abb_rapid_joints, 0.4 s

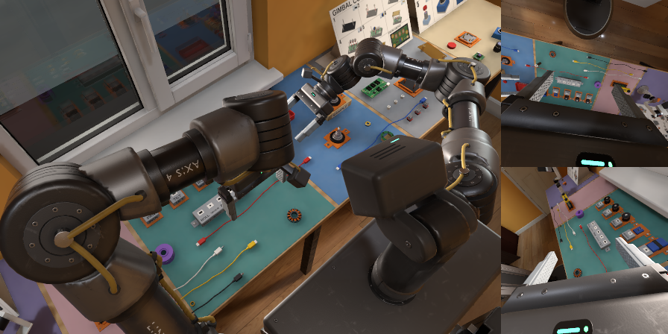R joints 69 63 -68 99 -50 33 -115, 534 -268 284, 13 85 -51, 95 -25 -18, 110. L joints 144 9 -87 116 -70 52 -152, 315 31 519, 0 0 -100, 0 100 0, 110. Torso joints 758. Base. Camera 32 243 1130, 46 -33 -83, -64 -77 -5
T_ROB_R: MoveAbsJ [69.0,63.2,-68.3,99.0,-50.1,32.8,-114.6], vmax, fine, tool0;
T_ROB_R: g_MoveTo 110.0;
T_ROB_L: MoveAbsJ [144.0,9.3,-87.4,116.3,-70.0,51.8,-152.0], vmax, fine, tool0;
T_ROB_L: g_MoveTo 110.0;
Set_torso [757.9];
Set_base [0.0,0.0,0.0];

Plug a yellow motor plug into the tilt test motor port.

T_ROB_R: MoveAbsJ [72.4,59.5,-81.8,97.3,-49.2,28.4,-128.8], vmax, fine, tool0;
T_ROB_L: MoveAbsJ [144.0,9.3,-87.4,116.3,-70.0,51.7,-151.9], vmax, fine, tool0;
Set_base [0.1,0.0,0.0];
